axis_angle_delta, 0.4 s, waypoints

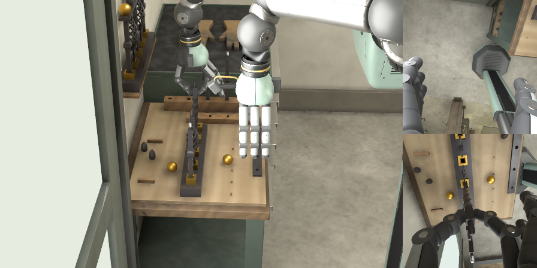R 554 -133 1122, -6 0 -100, -100 4 6, 5, tips 0 -13 144, 23 77 145, 0 10 146, -23 78 145. L 409 339 1268, 0 0 -100, 0 -100 0, 126, tips 0 76 145, 23 -74 147, 0 -74 147, -23 -74 147. Base. Camera 479 1578 2025, 3 -85 -52, -100 -3 -1

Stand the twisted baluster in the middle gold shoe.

right position: 0.0 0.0 -1.8; rotation: 0.30 -0.95 -0.12 0.2; gripper: 0.0; thumb: 0.0 2.3 -1.3; index: 0.0 0.0 0.0; middle: 0.0 -3.5 -2.3; ring: 0.0 0.0 0.0
left position: 0.0 0.0 0.0; rotation: 0.91 -0.42 0.02 0.1
base: 0.0 0.0 0.0
